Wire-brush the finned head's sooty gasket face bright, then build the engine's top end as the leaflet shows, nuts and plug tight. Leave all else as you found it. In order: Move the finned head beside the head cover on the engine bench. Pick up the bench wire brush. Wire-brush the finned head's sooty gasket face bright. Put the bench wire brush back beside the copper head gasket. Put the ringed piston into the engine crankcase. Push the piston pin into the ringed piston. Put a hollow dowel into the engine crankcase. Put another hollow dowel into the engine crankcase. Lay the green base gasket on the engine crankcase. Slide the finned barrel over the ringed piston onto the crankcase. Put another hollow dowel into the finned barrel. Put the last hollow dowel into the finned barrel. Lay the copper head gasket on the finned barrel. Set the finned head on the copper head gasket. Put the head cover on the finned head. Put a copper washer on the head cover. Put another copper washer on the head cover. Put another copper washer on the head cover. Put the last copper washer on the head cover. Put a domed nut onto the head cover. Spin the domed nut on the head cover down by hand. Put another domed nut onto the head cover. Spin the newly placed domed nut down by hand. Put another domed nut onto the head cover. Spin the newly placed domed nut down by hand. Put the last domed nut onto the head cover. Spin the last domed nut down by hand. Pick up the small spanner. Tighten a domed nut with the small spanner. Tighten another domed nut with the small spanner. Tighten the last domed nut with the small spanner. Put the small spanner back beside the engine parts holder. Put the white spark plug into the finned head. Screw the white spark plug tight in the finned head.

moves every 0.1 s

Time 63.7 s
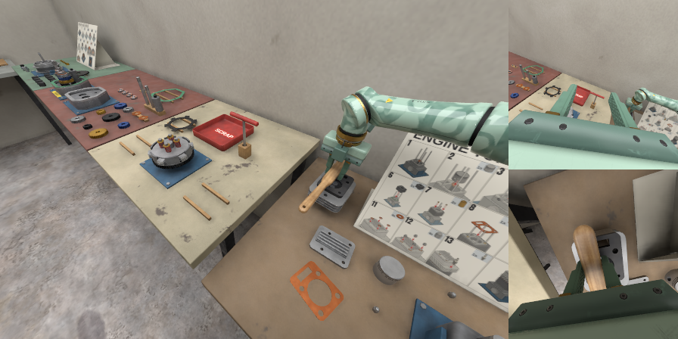C542 R562601355500600500576501434030e598530290 L441488320540526588591500459060e370525256 E500541

R506502461
R471502480
R458502510
R467502535
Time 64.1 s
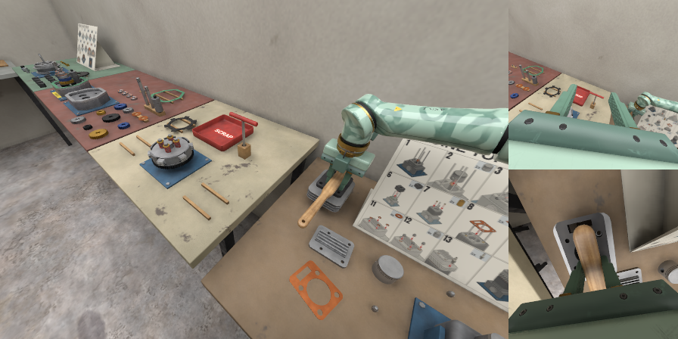C542 R556601349500600500576500434029e600529289 L441488320540526588591500459060e370525256 E500541

R483502537
R494502519
hold
hold
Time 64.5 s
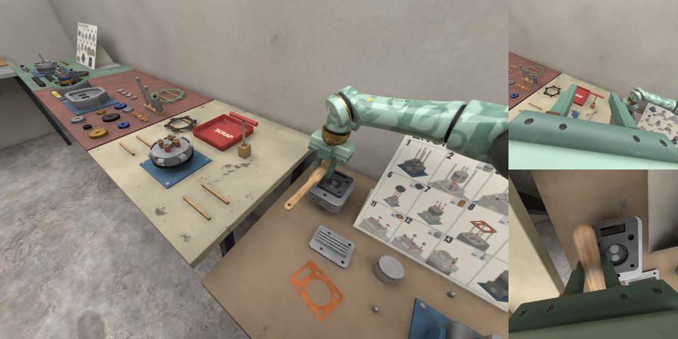C542 R551601358500600500575500434029e589531294 L441488320540526588591500459060e370525256 E500541

hold
R508502498
R519503496
R529503494
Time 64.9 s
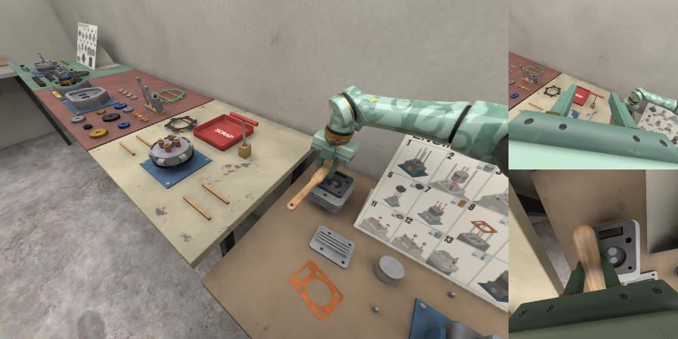C542 R553601358500600500575500434029e591531293 L441488320540526588591500459060e370525256 E500541

R533503493501500499500
R531503483
R524504463
R503503461
